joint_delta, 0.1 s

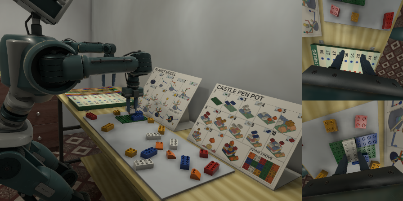R joints 95 10 -106 81 -82 76 -20, 480 3 67, 0 0 -100, 100 -2 0, 30. L joints 99 52 -92 109 97 -93 -38, 433 217 163, 0 0 -100, -100 10 0, 48. Torso joints 308. Base. Camera -106 -1029 441, 55 80 -26, 83 -55 8

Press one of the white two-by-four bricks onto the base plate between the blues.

R497499499496498497499470 B500500500
